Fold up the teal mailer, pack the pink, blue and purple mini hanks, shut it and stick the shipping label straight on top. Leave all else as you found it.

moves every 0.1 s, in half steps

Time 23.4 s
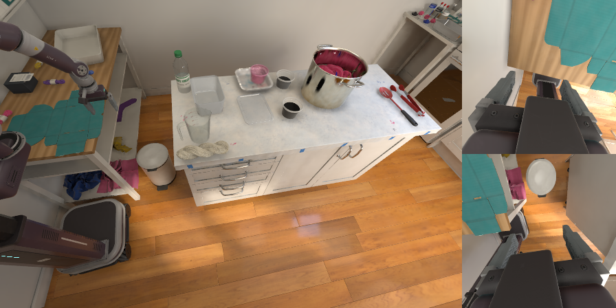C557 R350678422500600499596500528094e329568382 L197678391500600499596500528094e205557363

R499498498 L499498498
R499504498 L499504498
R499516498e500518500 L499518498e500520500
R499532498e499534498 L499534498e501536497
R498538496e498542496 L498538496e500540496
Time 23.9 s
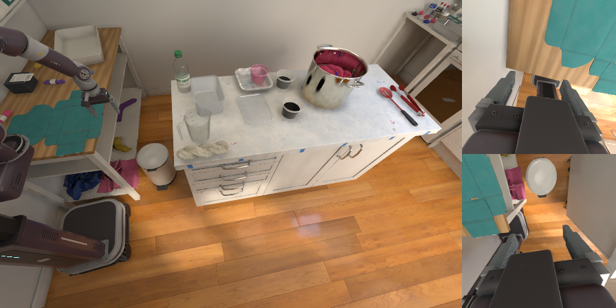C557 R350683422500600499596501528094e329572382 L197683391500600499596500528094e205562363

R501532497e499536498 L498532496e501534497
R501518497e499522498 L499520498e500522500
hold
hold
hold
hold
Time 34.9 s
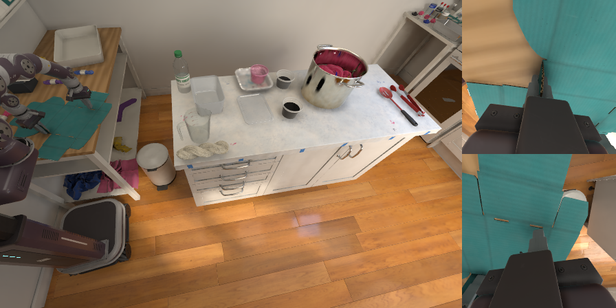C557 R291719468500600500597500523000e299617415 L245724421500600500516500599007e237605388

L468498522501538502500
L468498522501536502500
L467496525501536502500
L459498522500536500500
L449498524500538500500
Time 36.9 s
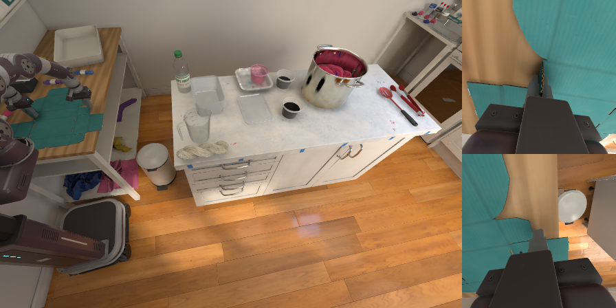C557 R291719468500600500597500523000e299617415 L215724450500600500597500523007e216622396

L499496498
hold
R498502496
R497518493 L500498496
R496534491
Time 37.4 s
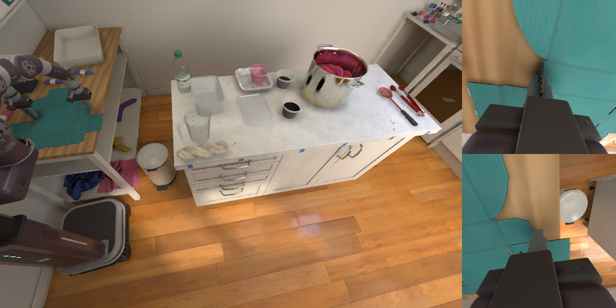C557 R291721468500600500597500523000e298618415 L215724450500600500597500523007e216622396

R499530492500502500500 L498502496
R498518496 L498504496
R499512498 L498506496
R499510498 L498508496
R499506498
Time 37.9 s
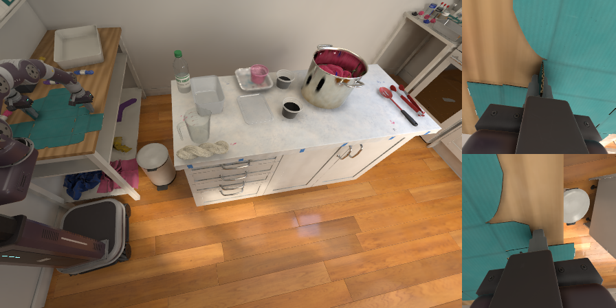C557 R290727467500600500598500522000e298623416 L215724450500600500597500523007e216623396

hold
hold
R497502497 L501510497
R493498494
R486498493 L498512496
R482496494
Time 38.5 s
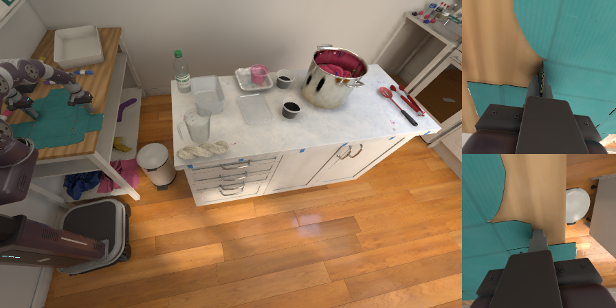C557 R289727467500600500598500522000e297622416 L215724450500600499597500523007e216623396

R485484495
R485470495500498500500
R480456493 L503512497
R478452494
R502484499
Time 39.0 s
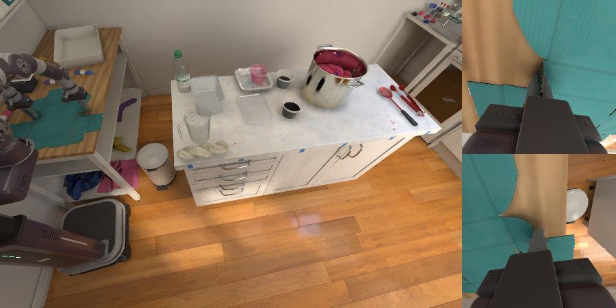C557 R287720466501600500597499523000e295615414 L215724450499600499597501523007e216623396

R531522506
R526540506
R504538500
R487520495
R481502495
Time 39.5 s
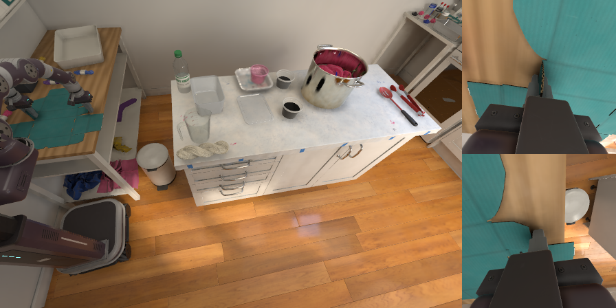C557 R289726466500600500597500523000e297622416 L215724450499600499597501523007e216623396

R482482494
R483468496
R477458492
R468454492
R459458489
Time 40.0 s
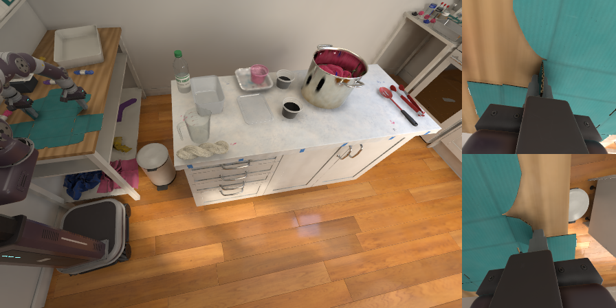C557 R285719466501600500597499523000e295614414 L215724450499600499597501523007e216623396

R451466486
R441484484
R435500484
R437512485
R444522487
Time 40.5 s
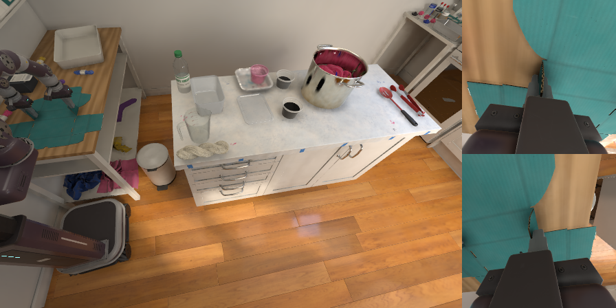C557 R269714462501600500597499523000e286612411 L215724450500600499597501523007e216623396

R456532488501500502500
R468540492 L503510497
R482536494 L502504495
R492528497 L502496495502500499513
R497520497 L502492495
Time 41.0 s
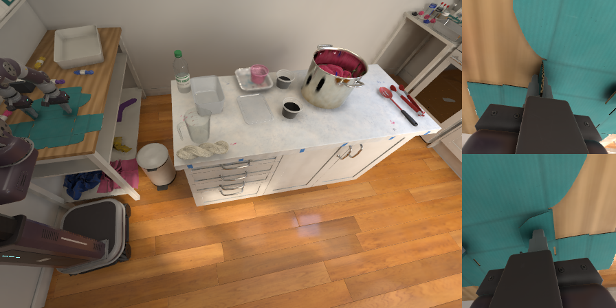C557 R262724460500600500597500522000e281620411 L215724450500600499597500523017e216622396

R498514496e502520499 L501484497
R501502497e502516495 L502462495
R503486497 L501438491
R503428497 L501428491
R508374492 L504432483
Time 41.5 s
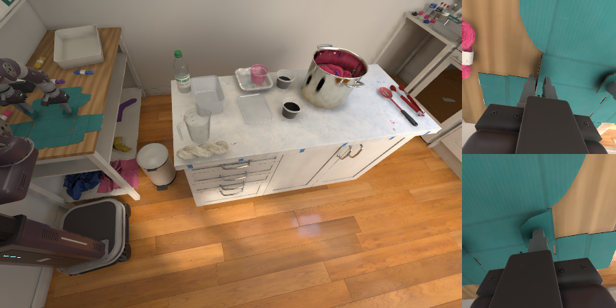C557 R262722460500600500597500522000e282616410 L215715449500600500597500523020e216610394

R531400461 L513448453
R555456429 L519472422500500500497
R565494418 L511494408
R569510421 L500508407
R568522425 L483522407
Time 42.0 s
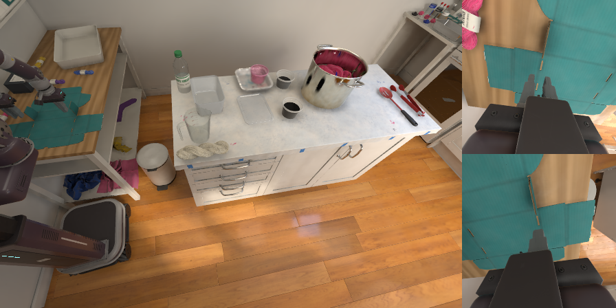C557 R275707445500600501597500523000e290596401 L218707430500600501597500523020e218593387

R571530427 L469532407
R572534428 L466534404498500501492
R572534428 L466534404498502501483
R572534428 L467534406
R568536430 L468536409
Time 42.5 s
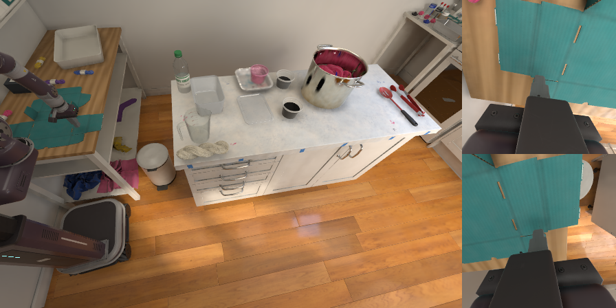C557 R292715428499600501597500522000e300595396 L210715407500600500598500522000e211592383

R549542447 L478542433
R527546467 L489548459
R513538484 L496538480
R502520495 L499520492
R501512497 L499512498
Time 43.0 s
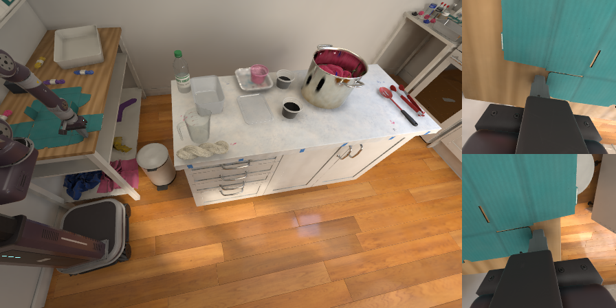C557 R302726418500600500597500522000e304601398 L206726394500600500598500522000e208599384

R501510497 L499510498
hold
L499508498
hold
hold
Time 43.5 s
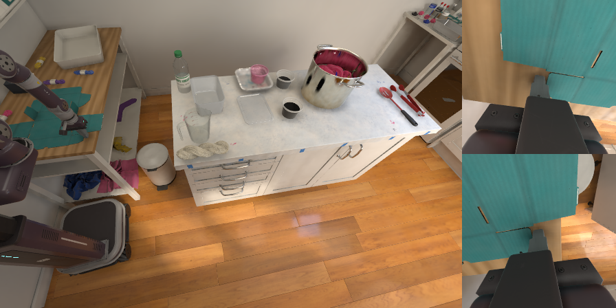C557 R302726418500600500597500522000e304602398 L206726394500600500598500522000e207600385

R498502494 L503504497
R493500494 L507500497
R486500493 L513500499
R484498494 L516498502
R489486494 L513486501
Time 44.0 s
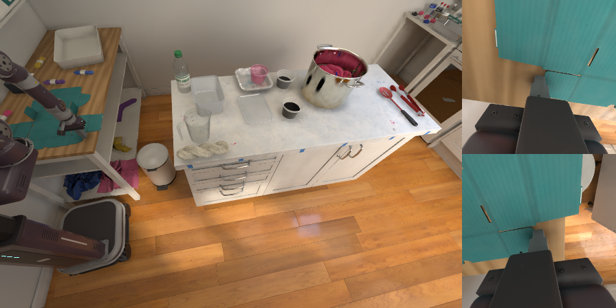C557 R300726417501600500597499522000e302602398 L208726394500600500598500522000e209600385

R490470496 L512470502e511474485
R482454493 L519452505e521462472
R479450492 L521450504e522458469
R503484497 L497484499502500499500e497488488
R530526505 L471524493
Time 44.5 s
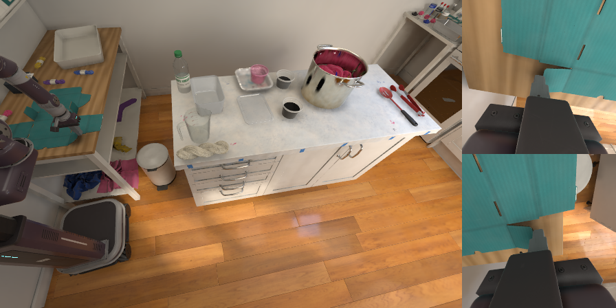C557 R300719416500600500597499523000e301595394 L208719394500600500597500522000e211593380

R524542510 L475540498
R503536503 L498538501
R490520496 L512520502
R483500492e494506502 L517500499e515504494
R484480494e488486492 L515480500
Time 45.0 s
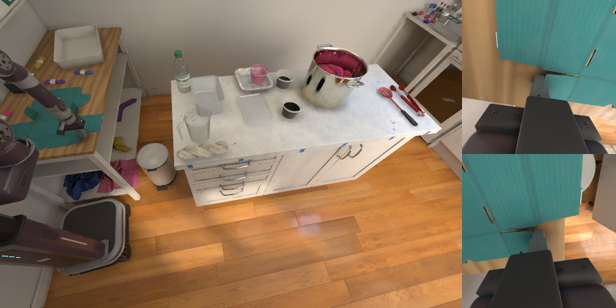C557 R299725417500600500597500522000e302601398 L208725394500600500597500522000e210599382

R486466493e492474482 L513466501
R479458492 L521458504
R470456491 L530456505
R460460489 L541458509
R451468486 L550468511
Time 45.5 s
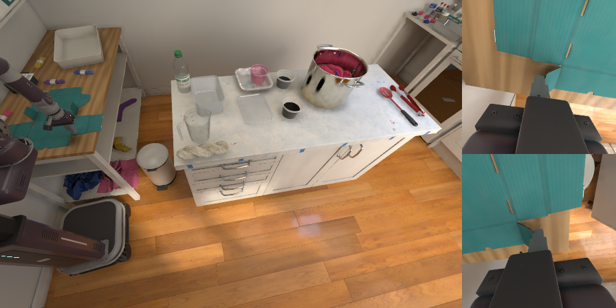C557 R293715416501600501597499522000e298592392 L214715395499600500597500522000e215590378

R439484485 L560484514
R435500484 L565500514
R439512485 L563512515
R444522487 L557522511
R456532488 L544532507
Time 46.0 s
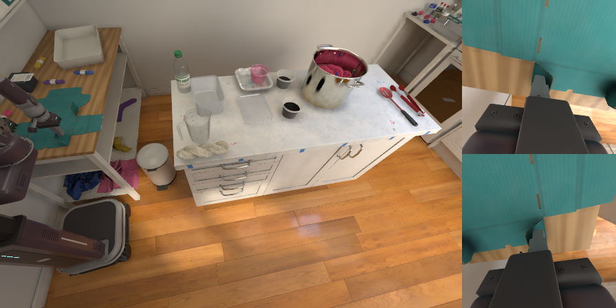C557 R277717412501600500597499522000e287593389 L231717400499600500597501522000e227591379

R467538490 L532538504
R480536493 L519536503
R490528496 L509528501
R497520497 L504520498
R498514496 L502514499
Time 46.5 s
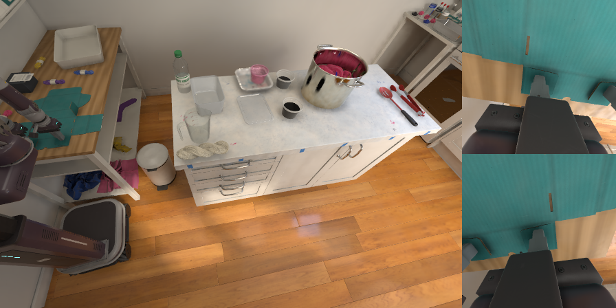C557 R273724411500600500597500522000e283600391 L235724401500600500597500522000e231599382

R499504498 L501502497
R501486497 L499486498
R504428498 L497428497
R508376503503500501524 L497376497500506500510
R531406522510500504500 L503404492504534498500
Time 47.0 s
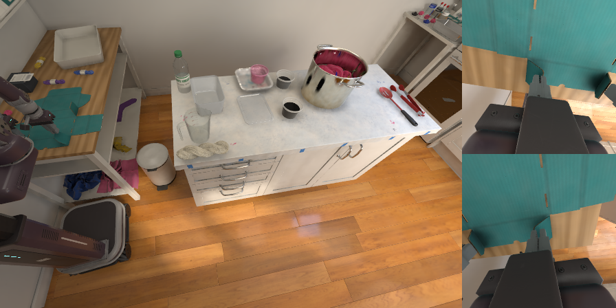C557 R274708412499600503597500523021e286588386 L234708401500600502598500518010e230587377

R551468539518500506500 L508462494506566500515
R539498536512500503500 L512492502508580503500
R515502515504500500500 L513498505508582503509
L511498500510584504500
L509496496510582504509
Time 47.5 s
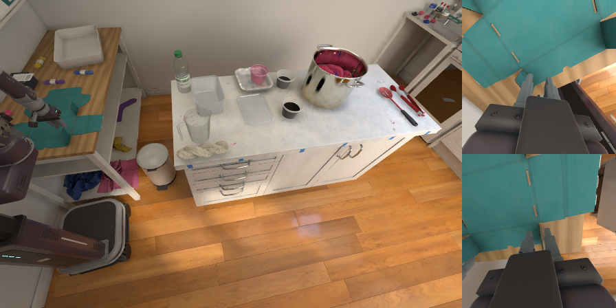C557 R281707418496599510597501523024e292585386 L237706401502600508588502452026e231583373

R500496496 L511494495511582506500
L513496499512582508509
L513496499513580510500
L511496500510574509500
L506498498507548506500
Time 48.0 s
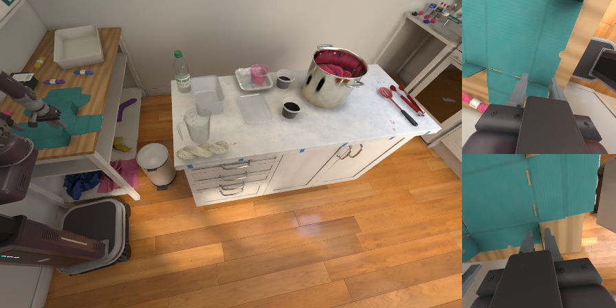C557 R281707418497599510597501523024e292585386 L241705401504599516530514406044e233582371

hold
L501498497
hold
hold
R498516494500500500497
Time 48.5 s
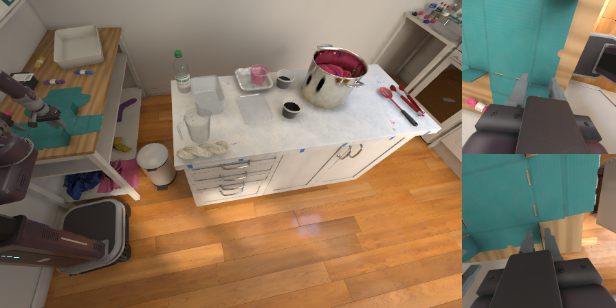C557 R281707418497599510597501523024e292585386 L241705401505598517523516404044e233582370

R496534491500502500492
R495532493
R497518497501500502484
hold
R499504498500500500500
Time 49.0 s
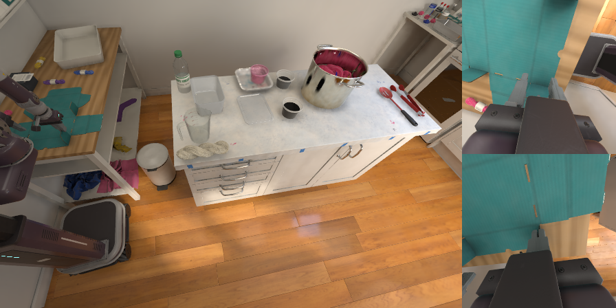C557 R280713417496599510598501522002e291590388 L241705401505598517523516404044e233582370

R496504502492500497500
R494506507480500493500
R491510515461500486500
R490512524451498482500
R490518528452498484500
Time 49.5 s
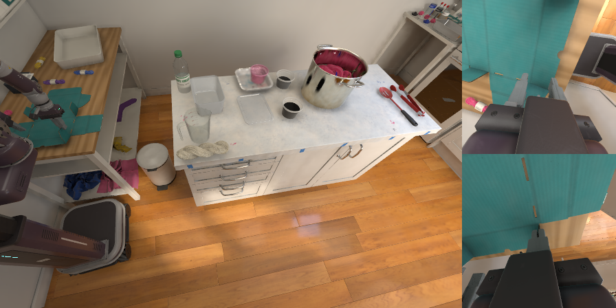C557 R278713420509597477597497523002e287596398 L241705400505598517523516404044e233582370

R491524530460498487500
R490530528480496493500
R492534527498496501500e492540527 L504500498500500500512
R496534521e494522522 L520508502
R496534517506498504500e498520516 L536516509499502498500e512512497
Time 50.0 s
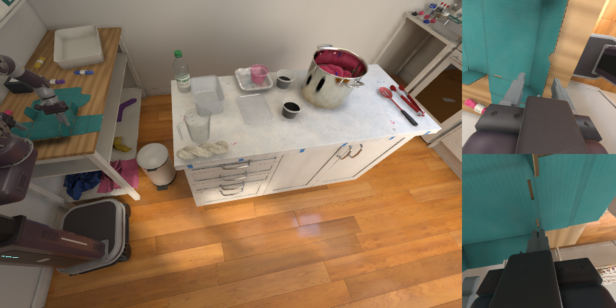C557 R276717428514592462596496526003e284610409 L244706401505598517523516404056e234583370

R498532510504498505500e497522508 L531528511499502498496e523526523
R498528505e499516507 L515536511499500498480e515532531
R501524502 L505538511500500500500
L500534506500500500464
R501514493505498502500 L499518503
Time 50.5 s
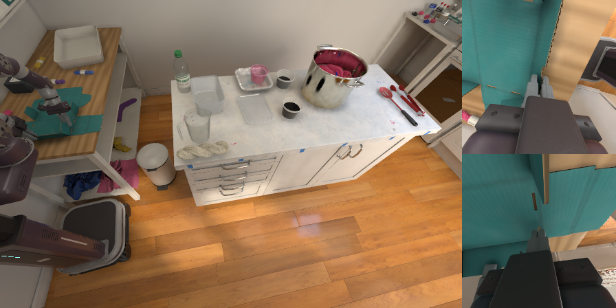C557 R275720431513592463596497527003e283613411 L246715404505599516522514404009e237591375

hold
hold
R502508490501500502511
R503504492 L501504502498498501500
R501490497505502502503 L500506500494498502500
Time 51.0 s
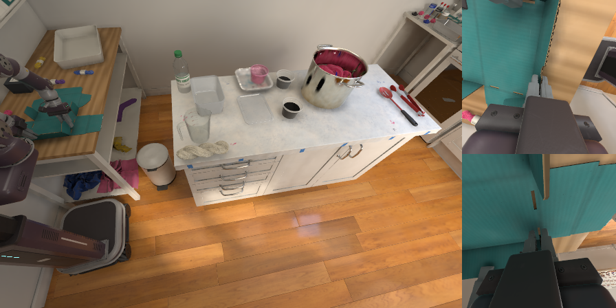C557 R276721429513592464596497528016e283613411 L246714405506598517521516404007e236592374

R499456503519504505500 L501508502484498504500
R498428505533506510509 L500510504477496508500
R497422514534494514500 L499510507473498507500
R496432526530476514517 L497512508471498508500
R491456541521452513500 L498512505476498506500
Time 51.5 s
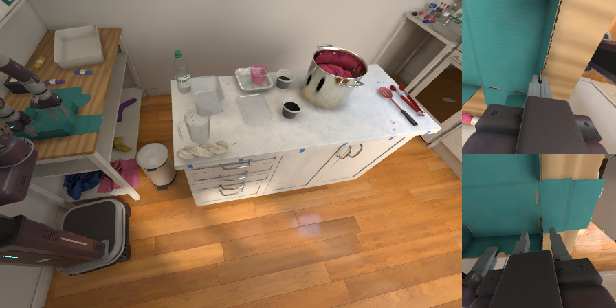C557 R275704434504599490593500537042e287592402 L246714409499600499522499402004e237594379

R490484554511428511517
R489498561506414508500
R491502560505410507517 L501514491
R491500560507410506500
R491500560508408503516
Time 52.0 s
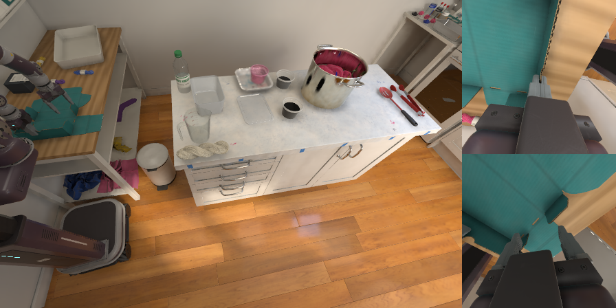C557 R272704449501600498544502590076e287595406 L245714409499600498522498402003e237594380

R490502559507410501500
R488504559509412501500
R493522544507432501500
R497550523504466500500
R499556507503490501500
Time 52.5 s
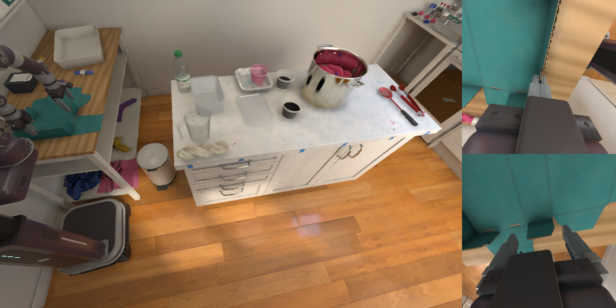C557 R270711462500600503479497598092e287605411 L245714409499600498522498402003e237594380

R500538500503498501500
R501518497
R500506500
hold
hold
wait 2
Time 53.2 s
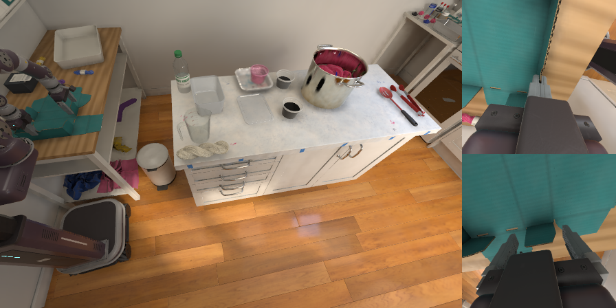C557 R270715462499600504478496598092e286610412 L245714409499600498522498402003e237594380

hold
R502498499
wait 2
R501500497
R505498485497500499500
R506494474
R507482466
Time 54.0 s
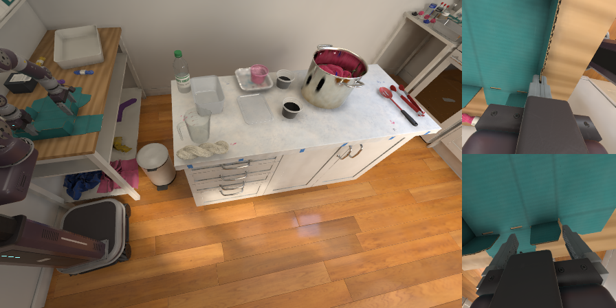C557 R271714459500600503478497598093e287608411 L246714409499600498522498403003e237594380

R510470461
R511470454497500499500
R512474451
R512482447
R513490443
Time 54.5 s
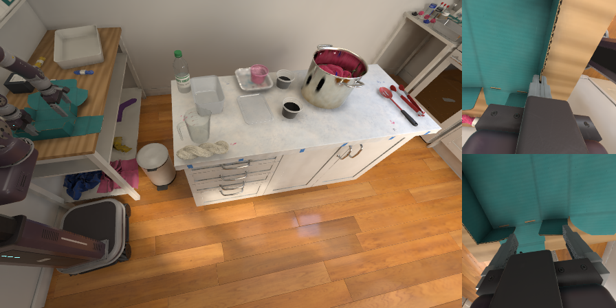C557 R273706448499600505478495597094e288595405 L246714409499600497521497402003e237594380

R512498441
R510506448
R503506488
R495506528
R490512552
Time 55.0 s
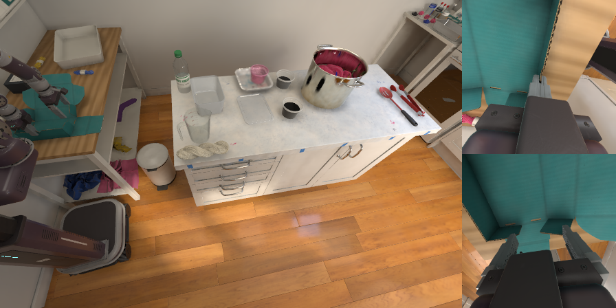C557 R274705445500600504478496598093e288593403 L246714409498600497521498402003e237595380

R489520557
R491532551
R492538543
R493540525
R498532505
